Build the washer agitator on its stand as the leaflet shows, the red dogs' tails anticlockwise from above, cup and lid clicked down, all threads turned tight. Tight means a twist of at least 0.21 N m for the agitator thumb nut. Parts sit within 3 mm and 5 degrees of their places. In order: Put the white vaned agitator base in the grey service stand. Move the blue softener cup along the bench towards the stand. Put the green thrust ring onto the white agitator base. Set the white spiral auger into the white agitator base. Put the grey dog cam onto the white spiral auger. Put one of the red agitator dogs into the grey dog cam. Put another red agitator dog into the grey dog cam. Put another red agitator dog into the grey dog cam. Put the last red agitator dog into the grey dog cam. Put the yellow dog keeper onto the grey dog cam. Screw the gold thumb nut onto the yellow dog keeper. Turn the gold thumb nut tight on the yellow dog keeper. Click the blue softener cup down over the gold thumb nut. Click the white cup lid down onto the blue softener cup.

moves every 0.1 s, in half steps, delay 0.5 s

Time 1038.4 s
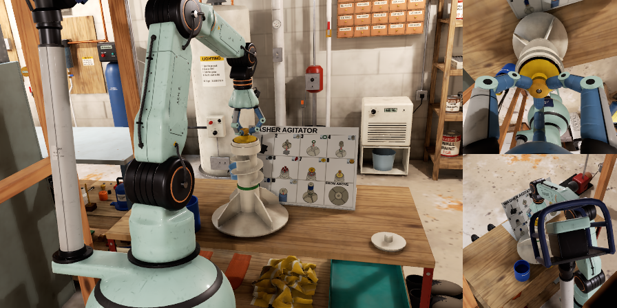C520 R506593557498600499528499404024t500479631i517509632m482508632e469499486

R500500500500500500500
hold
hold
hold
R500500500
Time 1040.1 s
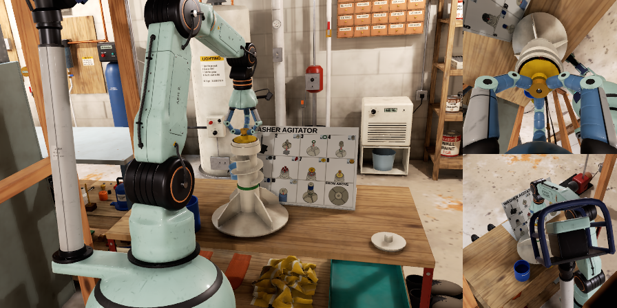C520 R506593557498600500487500401026t500477632i518510633m481509632e469499485

R500498500500386500500i501501500m499502500
R500500500500386500500
R502500501502386501500
R502498501502386501500
R500498500502384501500
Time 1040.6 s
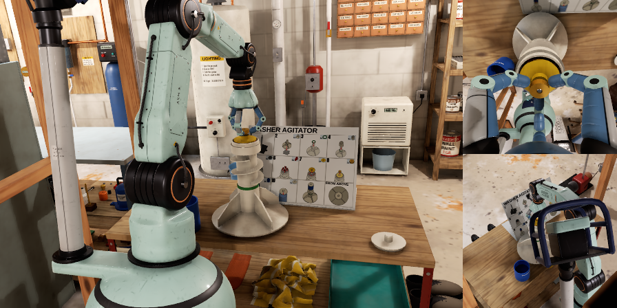C520 R506593557499600499580500440034t500474632i522512632m478511632e469499486

R500498500502384501500
R500500500500386500500
R500500500500386500500
R500500500500386500500
R500500500500386500500
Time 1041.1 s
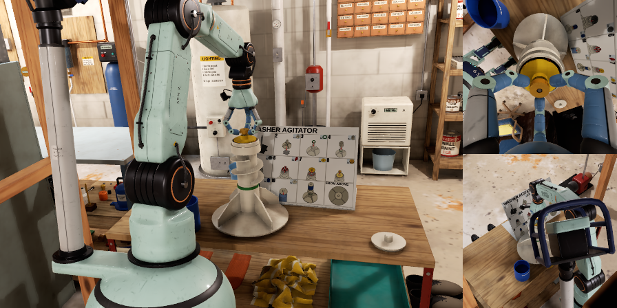C520 R506592557501600499590500544035t500474633i522512633m478513632e468499485

R500500500500386500500
R500500500499386502500
R500500500499386502500
R500502500500384500500
R500500500500386500500
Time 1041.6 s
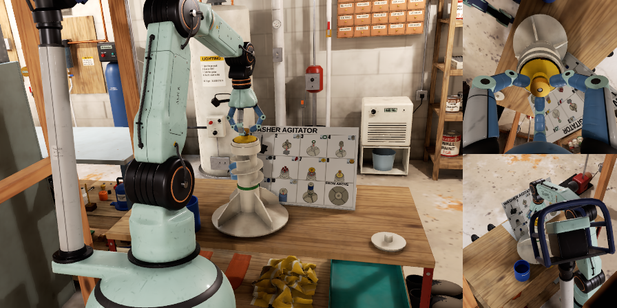C520 R506592557501600500501500600035t500474633i522512633m478513632e468498485

R500500500500386500500
R500500500502386501500
R500500500500384500500
R500500500500384500500
R500500500500394500500
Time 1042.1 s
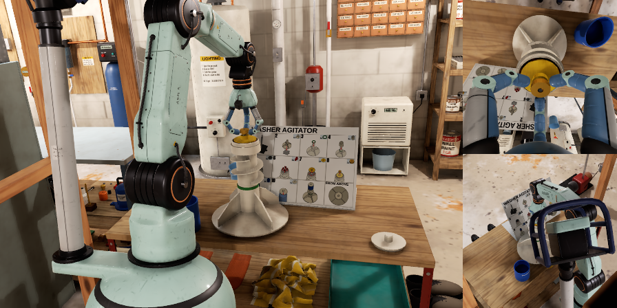C520 R506592557500600500411500546035t500474633i522512633m478513632e469498485

R500500500501434498500
hold
R500500500500498500500
hold
Rt500506500i496498500m504498500
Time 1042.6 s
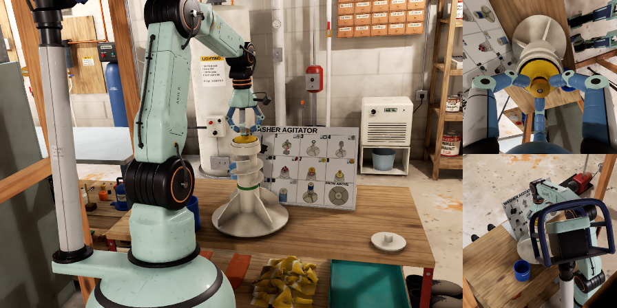C520 R506592557500600500418499442035t500474633i522512633m478513632e469499485

hold
Ri496498500m504498500
Rt500500499i498499499m501499499
Rt500501498i496498497m504498497
Rt500503497i494497496m506497496
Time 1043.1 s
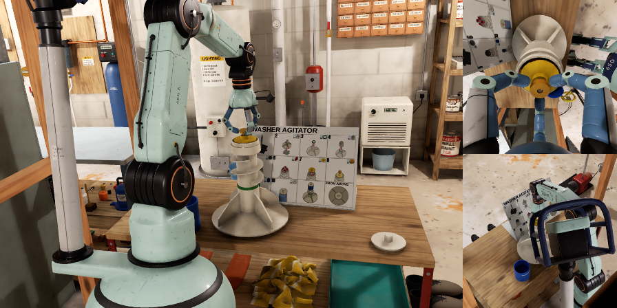C520 R506592557500600500431500428035t500474633i522512633m478513632e469498485

R500498500500508500500t500503498i495497497
R500498500500548500500t500504499m506497498
R500498500500592500500i495498498
R500498500500610500500m505496497
R500500500500614500500t500504498i493497497m506495496
R500500500500616500500t500505497i492496495m507494495
